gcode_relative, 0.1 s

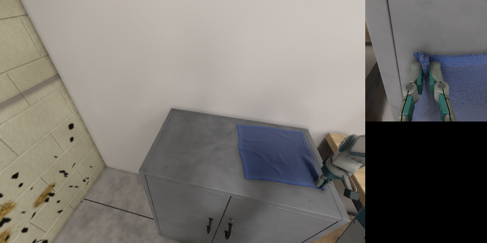R 468 -231 34, 0 0 -100, -11 99 0, 5. Base. Camera 23 177 612, 73 21 -65, 28 -96 0

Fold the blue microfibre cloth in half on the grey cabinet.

G91 G1 X0.0 Y0.0 Z0.0 A0.0 B0.0 C0.0 S0.0
